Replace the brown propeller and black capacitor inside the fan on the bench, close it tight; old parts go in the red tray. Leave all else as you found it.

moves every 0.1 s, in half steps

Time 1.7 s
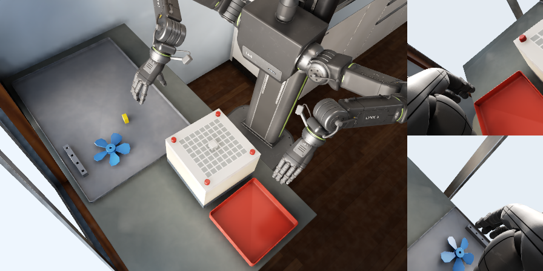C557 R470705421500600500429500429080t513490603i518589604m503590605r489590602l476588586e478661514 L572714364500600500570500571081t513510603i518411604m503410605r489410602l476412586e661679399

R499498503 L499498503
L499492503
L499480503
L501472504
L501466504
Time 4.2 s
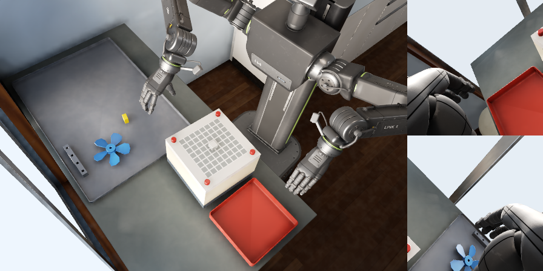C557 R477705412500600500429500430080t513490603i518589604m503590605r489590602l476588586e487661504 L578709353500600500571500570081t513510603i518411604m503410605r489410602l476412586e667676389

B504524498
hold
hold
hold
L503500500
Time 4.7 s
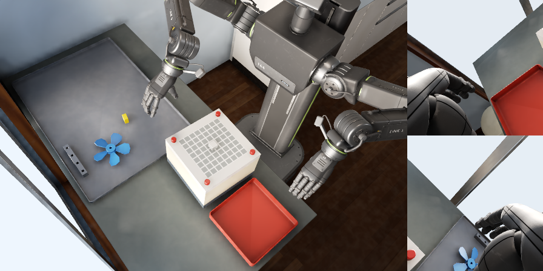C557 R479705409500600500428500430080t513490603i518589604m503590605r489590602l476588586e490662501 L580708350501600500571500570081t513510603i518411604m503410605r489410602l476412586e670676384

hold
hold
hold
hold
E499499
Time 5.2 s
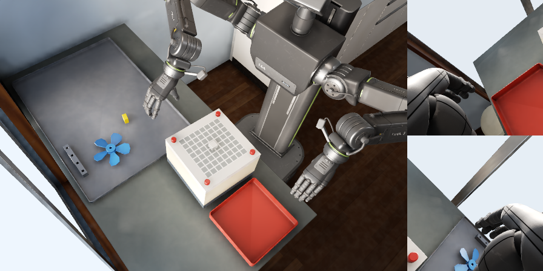C557 R481705408500600500428500430080t513490603i518589604m503590605r489590602l476588586e490661500 L581708349500600500571500570081t513510603i518411604m503410605r489410602l476412586e671676384

E484493
E458483
E432472
E421468
E434473
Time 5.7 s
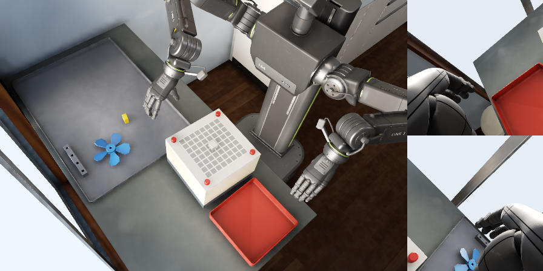C557 R481705407500600500428500430080t513490603i518589604m503590605r489590602l476588586e490661500 L581709349500600500571500570081t513510603i518411604m503410605r489410602l476412586e670676384

hold
hold
hold
hold
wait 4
L504498501
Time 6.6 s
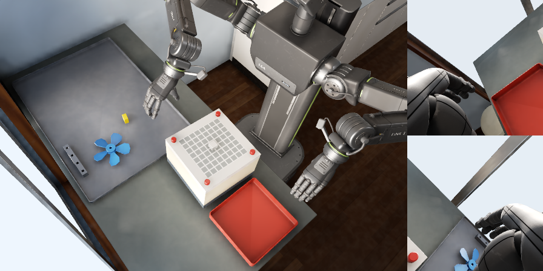C557 R481705407500600500428500430080t513490603i518589604m503590605r489590602l476588586e490661500 L581708349500600500571500570081t513510603i518411604m503410605r489410602l476412586e670676384

L509500497501498503500
L517500492502496504500e511508505
L524500490504494505500e516510508
L530502484505492506500e519512511
L536506483506490509500e524522511
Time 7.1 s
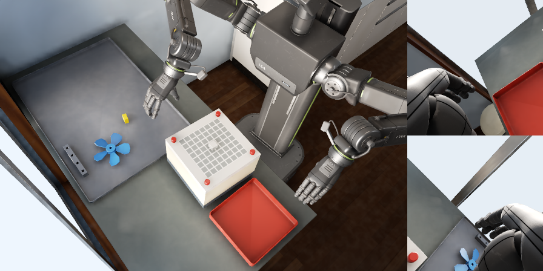C557 R481705407500600500428500430080t513490603i518589604m503590605r489590602l476588586e490661500 L585709347498600502570500572081t513510603i518411604m503410605r489410602l476412586e673679385

L537510481508490510500e528534509
L537514481508490513500e528540509
L534518482510492514500
L527522485510494514500e521552502
L518526488512498515500e514554497
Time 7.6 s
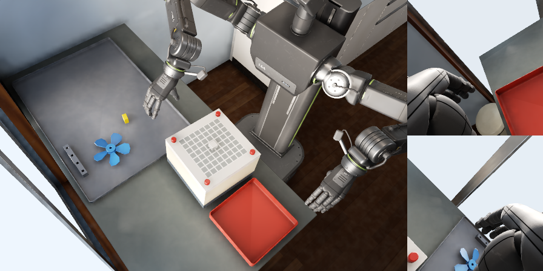C557 R481705407500600500428500430080t513490603i518589604m503590605r489590602l476588586e490662500 L591712342488599508565502576081t513510603i518411604m503410605r489410602l476412586e679687387

L506530492512502515500e507560490
L492532497514506515500e500566483
L477530501513510513500e489566473
L461528507511514512500e478556468
L449522511508518510500e468546466
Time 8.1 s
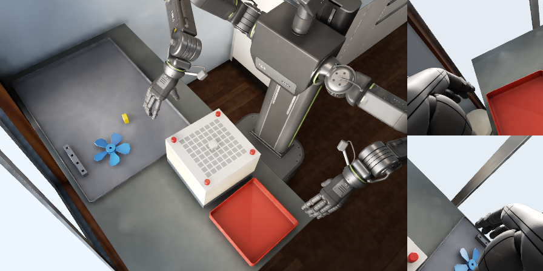C557 R481705407500600500428500430080t513490603i518589604m503590605r489590602l476588586e490662500 L590717341479596516567502574081t513510603i518411604m503410605r489410602l476412586e678699384

L440516517506520509500e460536463
Re501500498 L433508520504522505500e454524461
L432502522499524502500e448512462
Re501498498 L431494523494526498500e447494461
L431488523490526493500e446480466
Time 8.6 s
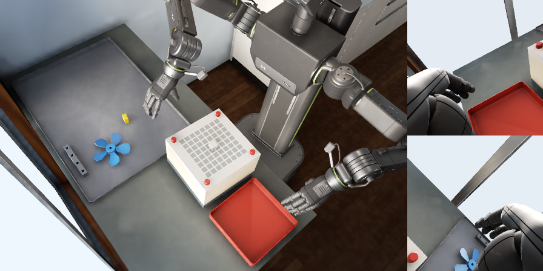C557 R481705407500600500428500430080t513490603i518589604m503590605r489590602l476588586e490661500 L577720345479595523578502563081t513510603i518411604m503410605r489410602l476412586e670703377

L440482520487522491500e450468471
L451476515485518490500e455458477
L462474513483516489500e461450483
L471472507482512488500e466446489
L482472502480510486500e472442495
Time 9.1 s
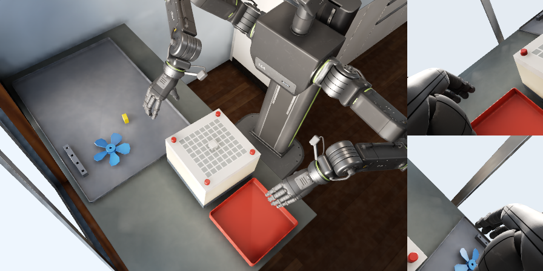C557 R481705407500600500428500430080t513490603i518589604m503590605r489590602l476588586e490661500 L567717347488598516586502551081t513510603i518411604m503410605r489410602l476412586e662696372

L489470498480506486500e478446500
L499470494482504488500e485448504
L503472492483502489500e487452505
L506476492485500490500e493458507
L507480493488500492500e493464507
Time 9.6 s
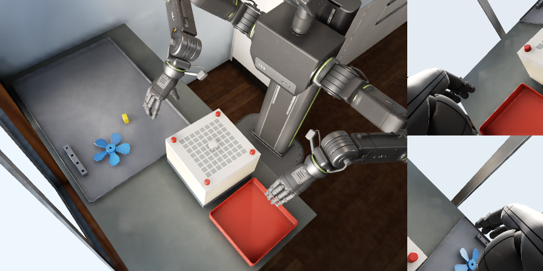C557 R481705407500600500428500430080t513490603i518589604m503590605r489590602l476588586e490661500 L566712345496600505587501549081t513510603i518411604m503410605r489410602l476412586e659686373

L508484496490498493500e495474507
L507488497e497482505
L506492499
L502494501498500499500
hold
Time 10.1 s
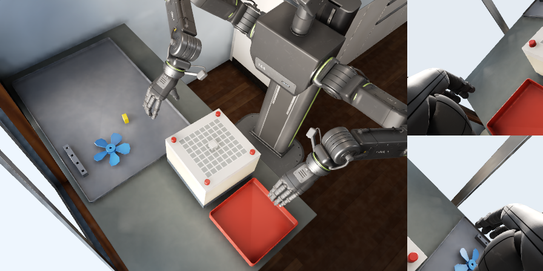C557 R481705407500600500428500430080t513490603i518589604m503590605r489590602l476588586e490661500 L568709344500600500587500549081t513510603i518411604m503410605r489410602l476412586e659682374

hold
L501498503
Lm500501500
Li498500500m500516499r500509501l500502501
Li497500500m500537488r500536496l502520506
Li496500500m501546468r502553473l505545497
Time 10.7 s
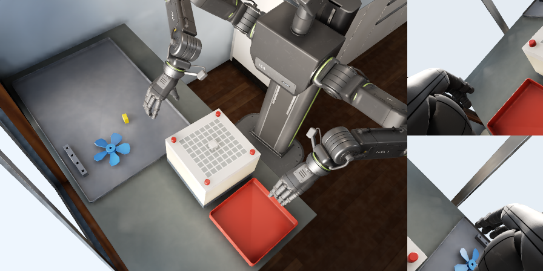C557 R481705407500600500428500430080t513490603i518589604m503590605r489590602l476588586e490661500 L568709344500600500587500549073t513510603i515411604m503440598r489436601l478426591e659682374

Li497500500m502534464r502543457l506551473
Lm501514474r502519463l503531461
Ll501509472
Lm500501494l500499487
Lr500499496l501499495
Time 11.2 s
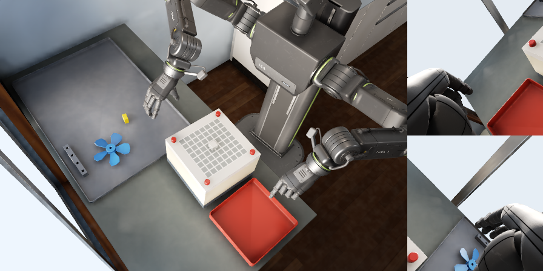C557 R481705407500600500428500430080t513490603i518589604m503590605r489590602l476588586e490661500 L568709344500600500587500549061t513511603i513411604m505463564r491467558l482467552e659682374

Rm500499500
Ri498500500m500484499r500491501l500498501 Lr500500499
Ri496500500m500463488r500464495l502480506 Lr500500499
Ri496500500m501454468r502447472l505455497
Rm502466464r502458456l506449473
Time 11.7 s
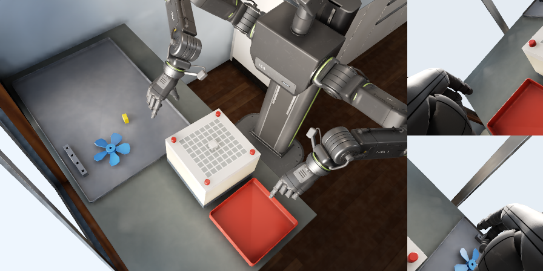C557 R481705407500600500428500430064t513490603i514589604m504544583r490541585l480552588e490661500 L568709344500600500587500549061t513511603i513411604m505464563r492467556l482467550e659682374

Rm501486474r502482464l503470461
Rm501496489l502491469
Rm500499494l500500489
Ri499499500r500500496l500500496
R507488505t500506501i499494501
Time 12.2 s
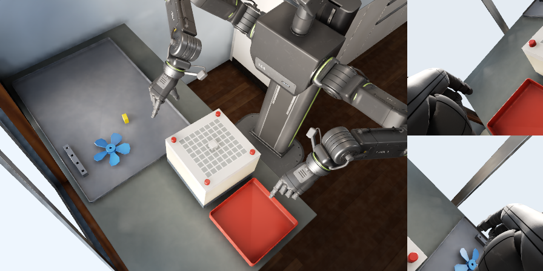C557 R481705407500600500428500430058t513490603i513585605m505536563r491533557l482532551e490661500 L568709344500600500587500549061t513511603i513411604m505464563r492467556l482467550e659682374

R518472510500498500500t500511501i500489501
R530470516500488500500t500512501i500490500
R540482520500474500500t500512500
R551504525500460500500t500512500i500493499
R561520527500454500500t500512500i500490500
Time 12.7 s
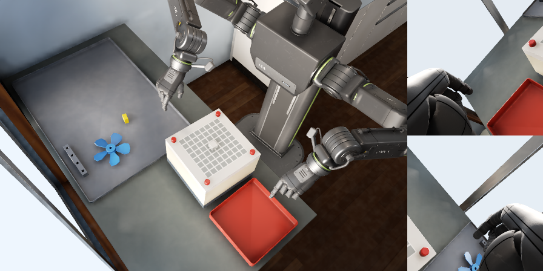C557 R488702410500600500439500421032t513509605i513570605m505536563r492533556l482533550e490661504 L568709344500600500587500549061t513511603i513411604m505464563r492467556l482467550e659682374

R568528532500452500500t500502500i500499500
R574530533500450500500t501514498i501487498m500500498r500501498l501500499
R576528535499450497500t499500500i500497500m500500499r500501500l501500500e484518530
R577530533501450498500t500502500i500497500
R577530533501452498500t501512498i501487498r500500499l500500499
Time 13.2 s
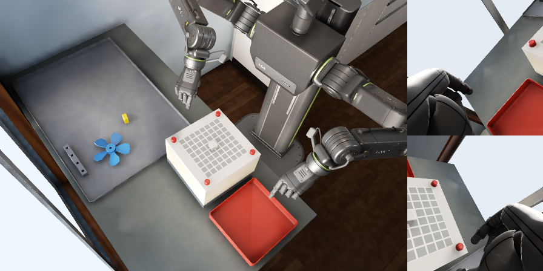C557 R502708416499600500469500405021t513516604i513562605m505536562r492534555l482533550e487664510 L568709344500600500587500549061t513511603i513411604m505464563r492467556l482467550e659682374

R577532533501452498500t500501500i499500500m500500501r500499500l500501500
R576532535499452497500i499503500l500501500
R576530535498450499500r500500501l500500501
R576532535498450499500
R574530533500450500500e491518503
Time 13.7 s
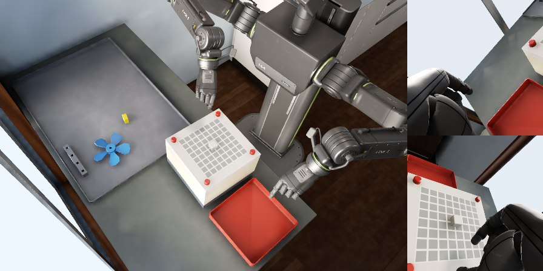C557 R517714422499600500502500400020t513517604i513562605m505536562r492534556l482533550e484669514 L568709344500600500587500549061t513511603i513411604m505464563r492467556l482467550e659682374

R569534530501454498500
R560540526501460498500
R544550520501470498500
R527558514
R513550509
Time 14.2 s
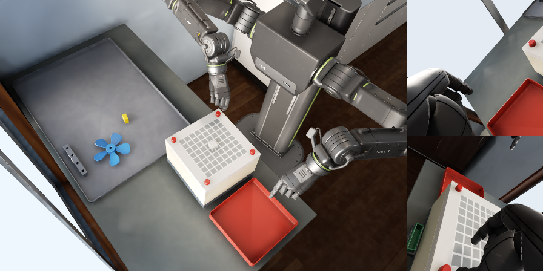C557 R526722426500600500524500403020t513516604i513562605m505536562r492534556l482533551e482673513 L568709344500600500587500549061t513511603i513411604m505464563r492467556l482467550e659682374

R508534506
hold
R502504504
hold
hold
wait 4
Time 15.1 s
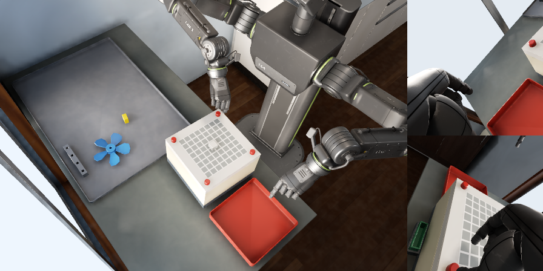C557 R527727426500600500525500403020t513516604i513562605m505536562r492534556l482533551e481675512 L568709344500600500587500549061t513511603i513411604m505464563r492467556l482467550e659682374

R491520506
R483540508e493518507
R483558508
R487560505
R495544504
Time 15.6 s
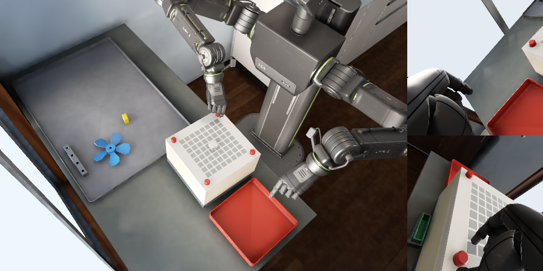C557 R525735427500600500525500403020t513516604i513562605m505536562r492534556l482533551e480678513 L568709344500600500587500549061t513511603i513411604m505464563r492467556l482467550e659682374

hold
R501508503
hold
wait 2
R501506503t500506500i500495500
R502512501t500512500i500490500
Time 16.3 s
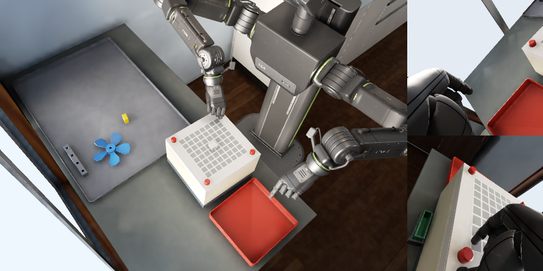C557 R525737427500600500525500403018t513518604i513561605m505536562r492534556l482533551e479679512 L568709344500600500587500549061t513511603i513411604m505464563r492467556l482467550e659682374

R502512501t500512500i501489500
Rt500504499i500494499
Rt501514495i502486495m500500498r500500498l500500498
Rt504527487i505474487m500500497
Rt505535481i507467481r500500497l501500498
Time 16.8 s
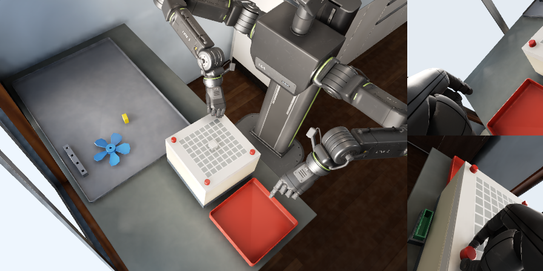C557 R525739427500600500525500403004t513528604i513551604m505536560r492534554l482533549e479680512 L568709344500600500587500549061t513511603i513411604m505464563r492467556l482467550e659682374

Rm500500497l501501498
Rr500500498
Rm500500497r500500498l500500498
Rr500500498l500500498
R501500503
R501492503m500500498r500500498l500500498
R501482503
R501468503m500500498r500501498l500501498
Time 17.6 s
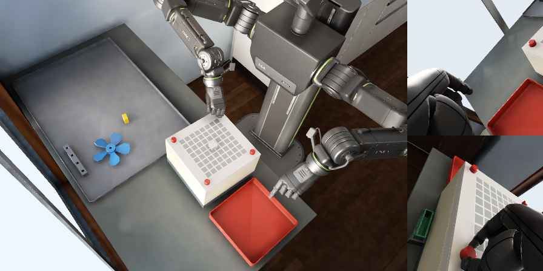C557 R525738427500600500525500403003t512528604i513552605m505537555r492533549l482534545e479680512 L567709344500600500587500549061t513511603i513411604m505464563r492467556l482467550e659682374

R501454503
R501442503m500501498r500501499
R503438502e510472510
R502446504
R501474503r500501499
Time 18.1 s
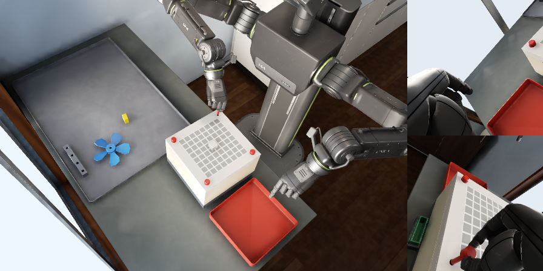C557 R525729427500600500525500403003t512528603i513552605m505538553r492535548l482535543e481676514 L568709344500600500587500549061t513511603i513411604m505464563r492467556l482467550e659682374

R499494502
hold
hold
hold
hold
hold
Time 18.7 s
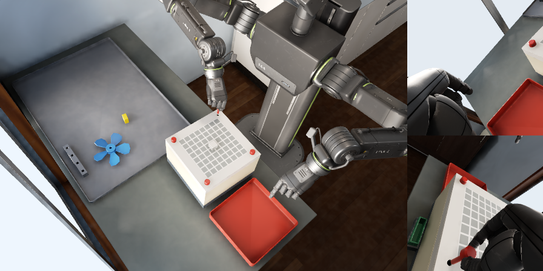C557 R525728427500600500525500403003t512528603i513552605m505538553r492535547l482535543e481676514 L568709344500600500587500549061t513511603i513411604m505464563r492467556l482467550e659682374

R502500501
hold
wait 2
R492476512500502500500t505530484i506470483r499501499
R478456526500506500500t505525489i505475488
R446456551500516500500t504521491i504479490
